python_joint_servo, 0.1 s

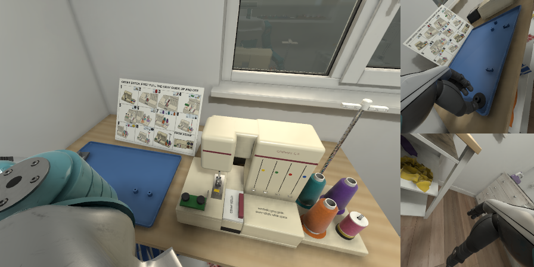R joints -23 38 1 114 20 -43 20, 341 -361 678, 0 0 -100, 100 0 0, 96, tips 15 -12 123, 21 106 124, 4 106 125. L joints 110 142 -109 45 130 -78 -98, -93 709 854, 0 0 -100, -99 -12 0, 26, tips 15 -27 125, 24 -67 126, 6 -67 125. Torso joints 272. Base. Head 52 37. Camera 136 68 1341, 49 63 -60, 79 -62 0
right.servo_j([-0.405, 0.660, 0.018, 1.992, 0.353, -0.746, 0.357])
right.gripper.move(0.096)
right.move_thumb(0.015, -0.012, 0.123)
right.move_index(0.021, 0.106, 0.124)
right.move_middle(0.004, 0.106, 0.125)
left.servo_j([1.924, 2.481, -1.894, 0.778, 2.266, -1.365, -1.714])
left.gripper.move(0.026)
left.move_thumb(0.015, -0.027, 0.125)
left.move_index(0.024, -0.067, 0.126)
left.move_middle(0.006, -0.067, 0.125)
torso.move(0.272)
base.move(0.000, 0.000, 0.000)
head.move(0.907, 0.644)

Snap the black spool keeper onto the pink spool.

left.servo_j([1.928, 2.477, -1.896, 0.772, 2.265, -1.365, -1.715])
left.move_thumb(0.015, -0.027, 0.124)
left.move_index(0.024, -0.067, 0.125)
left.move_middle(0.006, -0.068, 0.126)
